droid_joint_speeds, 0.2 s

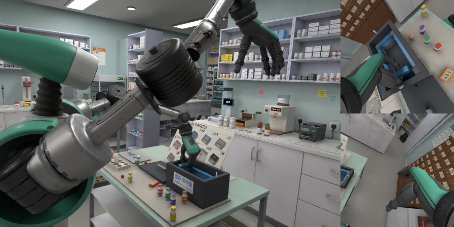R joints 135 16 -81 44 -95 99 -152, 569 -135 556, -1 0 -100, 100 0 -1, 96, tips 15 -12 123, 21 106 124, 4 106 125, -13 107 122, -28 104 102. L joints -61 142 44 65 139 -62 -67, 580 289 121, -6 31 -95, -27 91 31, 13, tips 15 -34 124, 24 -62 125, 6 -62 125, -10 -43 56, -22 -42 51. Torso joints 284. Base. Camera 96 -665 523, 38 91 -15, 93 -38 4

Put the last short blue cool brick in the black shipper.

[0.00, 0.00, 0.00, -0.01, 0.00, 0.00, 0.00, 0.00, 0.000, 0.000, 0.000, 0.000, 0.000, 0.000, 0.000, 0.000, 0.000, 0.000, 0.000, 0.000, 0.000, 0.000, 0.000, 0.02, 0.15, -0.07, -0.07, -0.07, -0.10, 0.11, 1.00, -0.007, 0.062, 0.021, 0.006, -0.034, 0.009, 0.003, -0.034, 0.011, 0.000, 0.000, 0.000, 0.000, 0.000, 0.000, 0.000, 0.000, 0.000, 0.00]
